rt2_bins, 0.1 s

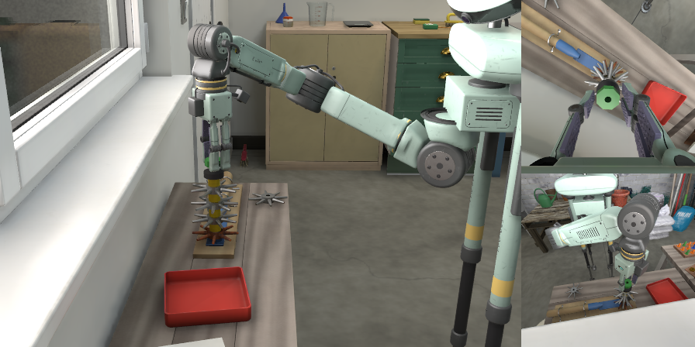R 741 154 210, 0 0 -100, -59 81 0, 44. Base. Camera 521 1411 644, 9 -93 -35, -100 -9 0

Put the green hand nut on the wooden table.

0 128 128 129 128 128 103 160 128 128 128
